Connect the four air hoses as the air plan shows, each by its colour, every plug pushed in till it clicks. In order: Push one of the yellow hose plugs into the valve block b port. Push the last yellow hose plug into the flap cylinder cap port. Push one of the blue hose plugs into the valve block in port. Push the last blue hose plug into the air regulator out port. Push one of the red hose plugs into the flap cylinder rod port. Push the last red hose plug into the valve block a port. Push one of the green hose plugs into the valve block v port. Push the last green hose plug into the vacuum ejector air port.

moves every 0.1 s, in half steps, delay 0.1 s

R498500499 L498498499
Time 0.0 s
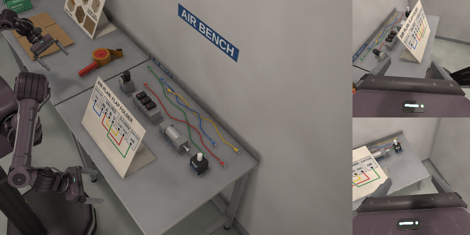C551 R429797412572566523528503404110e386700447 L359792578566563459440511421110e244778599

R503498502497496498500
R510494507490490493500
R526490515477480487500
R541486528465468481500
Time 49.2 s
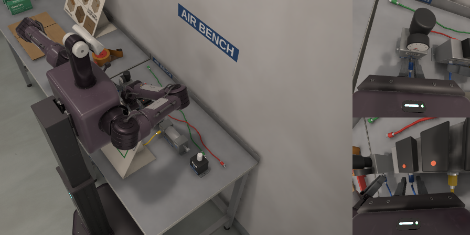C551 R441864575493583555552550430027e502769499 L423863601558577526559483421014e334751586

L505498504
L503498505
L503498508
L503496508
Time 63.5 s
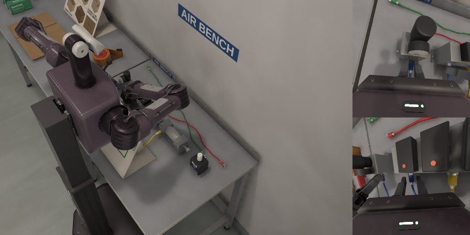C551 R441864575493583555552550430027e502769499 L424862603557579523559481421014e334750585

L512498495
L514498493
L515498489
L516498488
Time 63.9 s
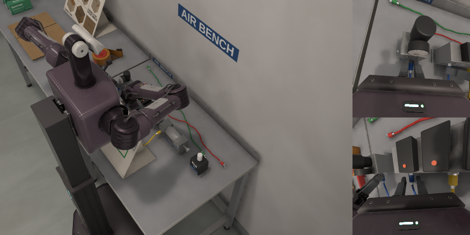C551 R440864575493583555552550430027e502769499 L424862603556579524559482422014e334750586

hold
hold
L516498490501506493500
L519498493505506488500
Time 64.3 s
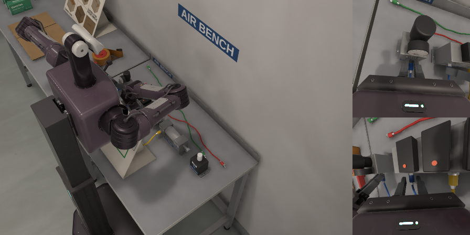C551 R440864575493584555552550430027e502769499 L424862603556579525560482422014e334750586

L524498494
L528496498
L531496501
L533496502
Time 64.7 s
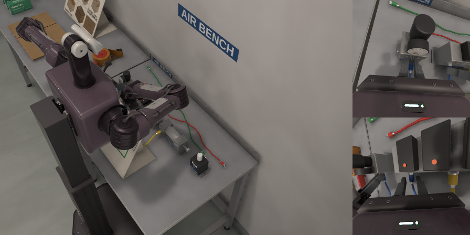C551 R440864575493583555552550430027e502769499 L424862603558577526559483421014e335751586

hold
L528494501
L524494497
L519494493
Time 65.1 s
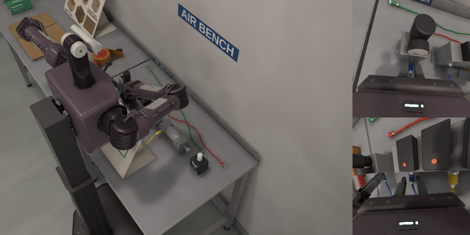C551 R440864575494583555552550430027e502769499 L424862603558578526559483421014e335751587

L515494489
L512494486
L510494485
hold
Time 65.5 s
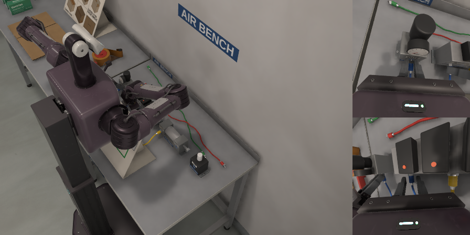C551 R441864575493584555552550430027e502769499 L424862603558577526559483421014e335750586

hold
L513496485507502483500
L515496486515500473500
L515496489510500480500
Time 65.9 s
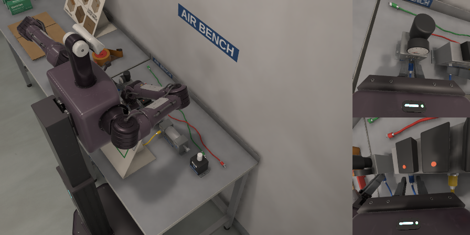C551 R441864575493583555552550430027e502769499 L424863603562573529558483421014e336751587

L519496493
L522496496
L528496498
L531496501
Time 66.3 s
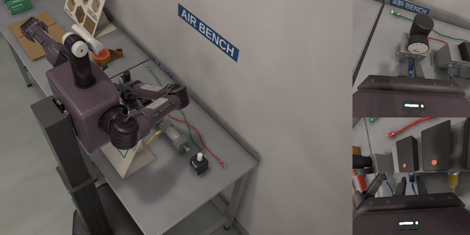C551 R440864575493583555552550430027e502769499 L424863603566567534559482421014e338753589

L533496502
hold
L528494501
L524494497
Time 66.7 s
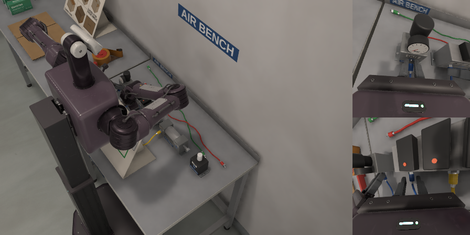C551 R440864574494583555552550430027e502769499 L424863603565568533559482421014e338753589

L519494493
L515494489
L512494486
L512494486
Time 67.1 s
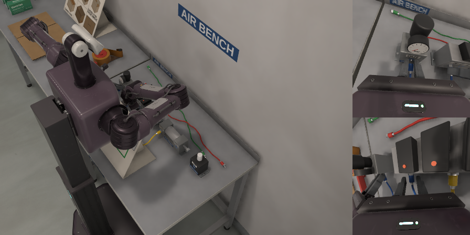C551 R441864575493584555552550430027e502769499 L424863603566568533559482421014e338753589

hold
hold
R500492494 L510496485495504496500
R499486492 L508496485490506496500
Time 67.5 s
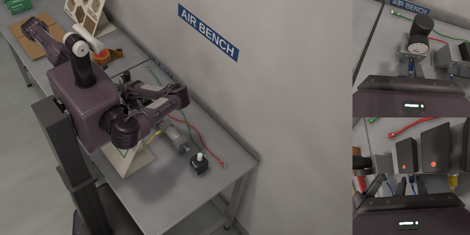C551 R441864575493584555552550430027e502769499 L424863603566567534559482421014e338753589

R496478489502500501500 L508496485481508497500
R489474488503500503500 L506496484474508499500
R480474496502498507500 L503496484472508499500
R472478507504496511500 L503496484469510499500
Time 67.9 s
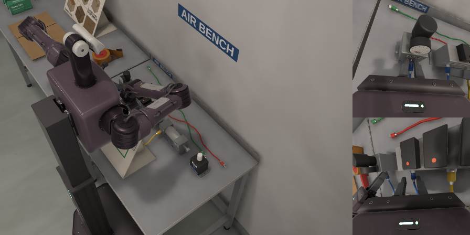C551 R439860573493583556551551431027e504768498 L424863603567571524557473422014e335751587

R462486520507494514500 L502496483466510499500
R454496529508492518500 L500496484466512499500
R450500533510492519500e478518513 L500496484469512499500
R450500533510494516497 L502496486473510500500
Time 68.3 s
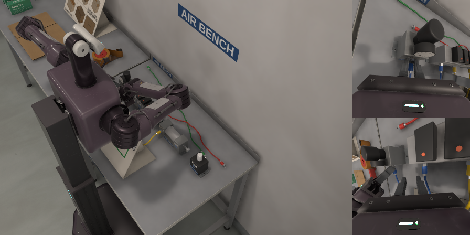C551 R431857578481579558548559435027e503770499 L424862603567574503552456427014e334749586

R450502533511496515500 L503496484479508500500
R453506533512496513500e475552502 L503496484486506498500
R459506528512496511500e476552497 L503496484493506499500
R466504521511498509500e474544499
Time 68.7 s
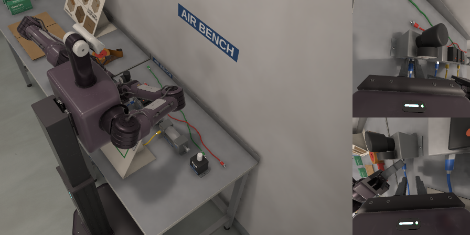C551 R420858587470572563543569442024e497776501 L424862603567573490549445432014e335750587

R477502514508500507500e480534498 L506498487
R488502508505500504500e486526498
R496500502
R500500497
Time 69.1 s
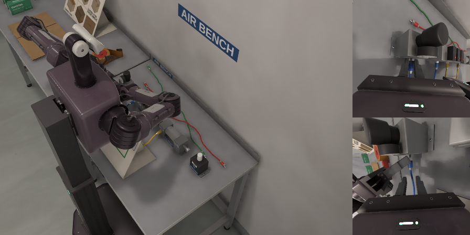C551 R414859591466567566540574446024e494784500 L423862603567574489549446432014e335750587

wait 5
R501498496
hold
hold
R500500497
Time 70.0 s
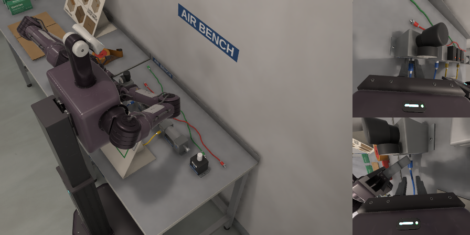C551 R414860591466567566540574446024e494784500 L423862603567574489549445432014e335750587

R499502502
R496508507
R494512510e479520503
R492512512e477526499
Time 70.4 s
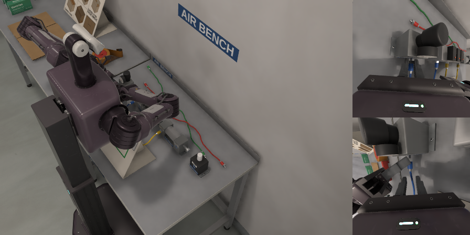C551 R414861593466567566540574446024e492785500 L423862603566574489549445432014e335750587

R495512512e476522500
R498510506
R499506502
hold
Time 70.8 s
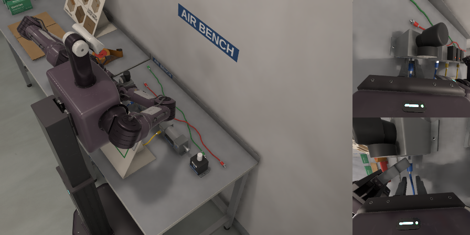C551 R412864596466567566540574446024e489789500 L423862603567574489549445432014e335750587

R500498497
R500498497500500500476
hold
hold
hold
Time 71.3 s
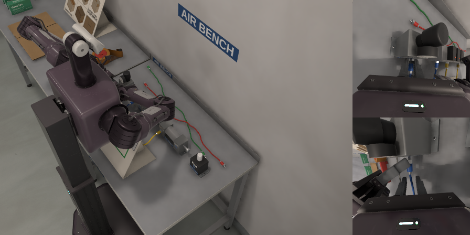C551 R412864596466567566540574446024e488790500 L423862603567574489549445432014e335750587

hold
hold
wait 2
L500498497500500500500
hold
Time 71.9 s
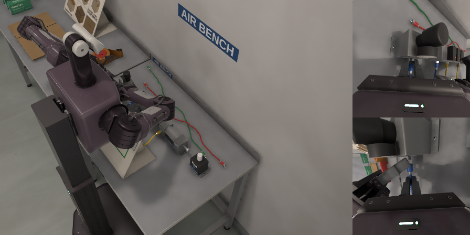C551 R412864596466567566540574446005e488790500 L423862603567574489549445432014e335750587

hold
hold
L500498497500500500500
hold
hold
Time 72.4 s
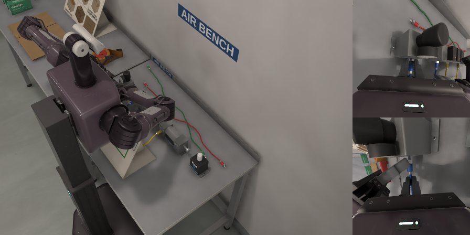C551 R412864596466567566540574446005e488790500 L423862603566574489550446432014e335750587

hold
L500498497500500500514
L500498497500500500508
Re495510496
hold
L498498496500502500500
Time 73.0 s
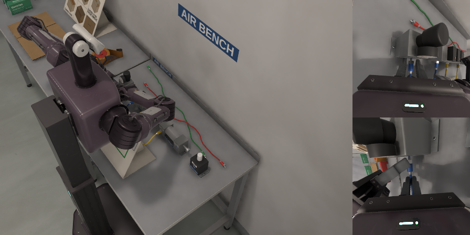C551 R412864596466567566540574446005e488790499 L423862603566574489550445433028e335750587

R500496500e497506497 L501500490497504500500
Re497512495 L502500486495508503500
R504498498 L499502486492510509500
L496502486489512512500
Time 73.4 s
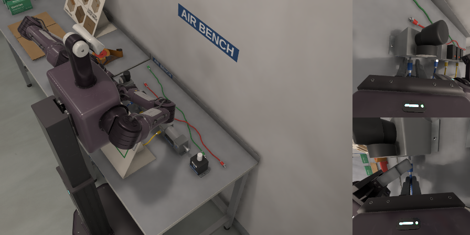C551 R412864596466567566540574446005e488792499 L423862601565574485548444432022e336750587

R503498500 L495504485491512513500
L495504485492510512500
L495502488493508508500
L499500492496504505500
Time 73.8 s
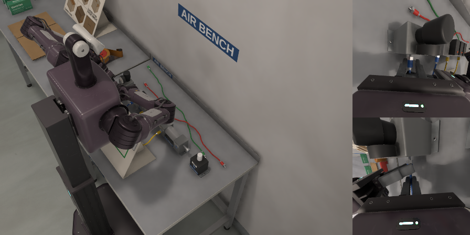C551 R413864596466567566540574446005e488792498 L422864599556579475548444432022e338752589

L500498494
hold
hold
L497498497
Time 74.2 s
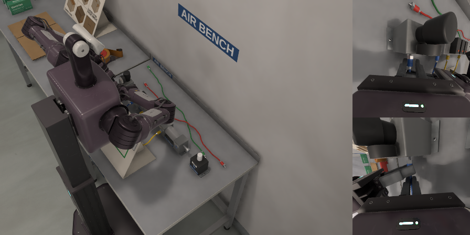C551 R413864596466567566540574446005e488792498 L422864599554580473548444432022e338752590

L496498499502500501500
L494498500
hold
hold
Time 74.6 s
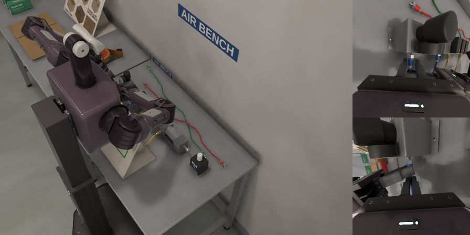C551 R413864596466567566540574446005e488792498 L421864599554580473548445432022e338752590

L500500500500500500478
hold
L500498497
hold
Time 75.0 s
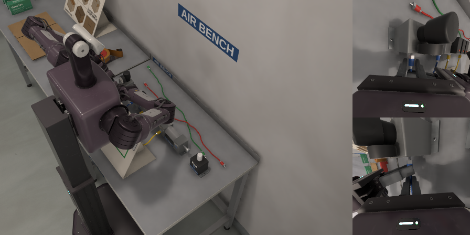C551 R413864596466567566540574446005e488792498 L421864599554580473548445432021e338752590

hold
R503498497
hold
hold
R503498497500500500519
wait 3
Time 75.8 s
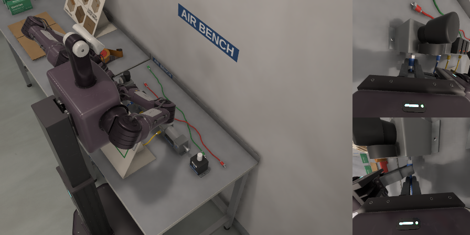C551 R412864596465567566540574446005e488792498 L421864599553580473549445432014e338752590

hold
hold
hold
hold
R500496494
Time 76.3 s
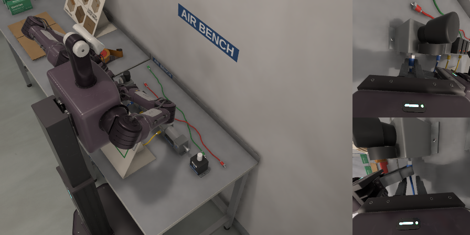C551 R413864596466567566540574446024e488792498 L421864599553580473549445432014e338752590

R499494492 L504496498
R502490489 L508496499
R508486485 L511498502
R509484484 L514498505
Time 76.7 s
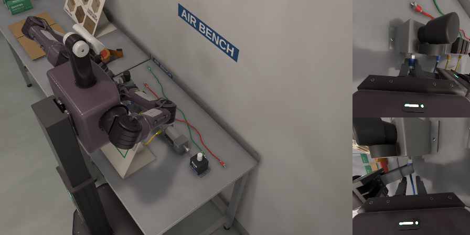C551 R413863595466567566540574446024e489792498 L421864599553580473549445432014e338752590

R507484483 L517496507
R509486484 L519496509
R508488488 L520496510
R507492492 L520498510
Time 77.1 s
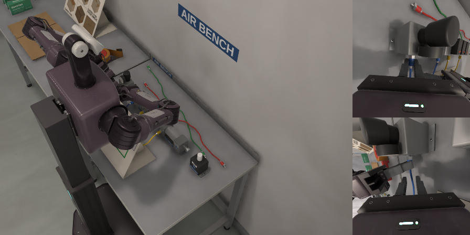C551 R414860592466567566540574446024e493791496 L421864600552581472549445433014e339753591

hold
L513496503
L507496498
L501496496
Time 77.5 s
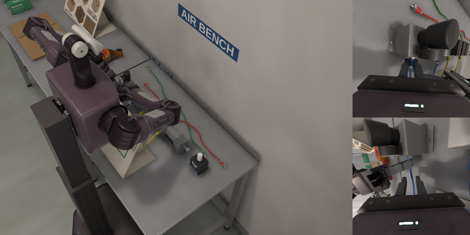C551 R415859591466567566540574446024e494790495 L422864600553581472549445432014e340753591

L498496493
L495496490
hold
R497498495
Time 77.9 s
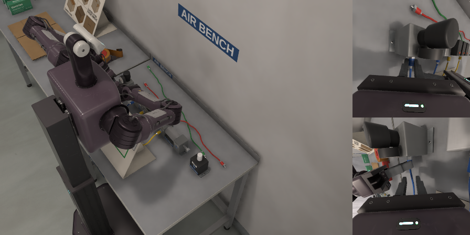C551 R416859591466567566540574446024e494790495 L422864600553580474549445432014e339752590

hold
hold
hold
hold
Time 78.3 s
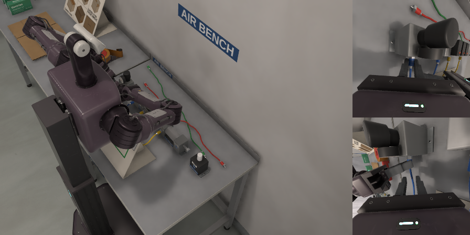C551 R415859591466567566540574446024e494791495 L422864600554580474549445432014e339752590

R497498495
hold
L495496490
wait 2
L497496492500500500515
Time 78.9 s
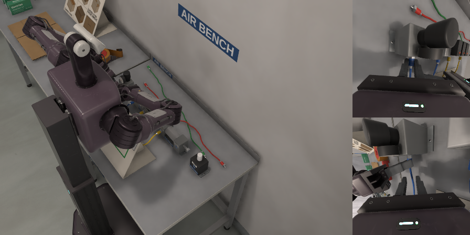C551 R415859591466567566540574446024e494791495 L422864600554580474549445432014e339752590

L497496492500500500513
L498496493
hold
L498496493498502499500
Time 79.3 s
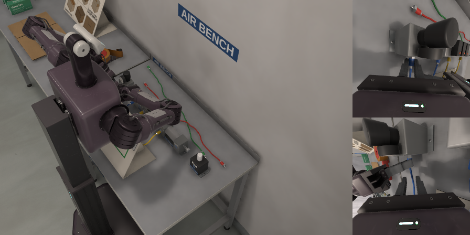C551 R415859591466567566540574446024e494791495 L422864600554580474549445432018e339752590

R500496497 L498496499
R504492495 L499496502
R511484488 L497492503
R525476477501502498500 L493482505502496501500
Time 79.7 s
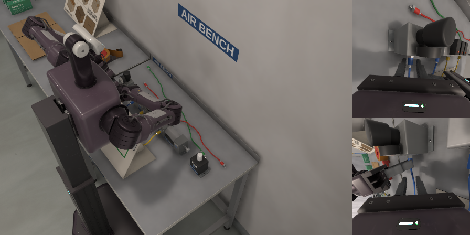C551 R416858590465567566540574446024e495790495 L422863600554580474549445432027e339752590

R542470465501504498500 L490472505503494503500
R558464449501504498500 L488464505502492504500
R573460439501506498500e566470446 L485456505503488505500
R584460435501506498500 L483446507505482507500
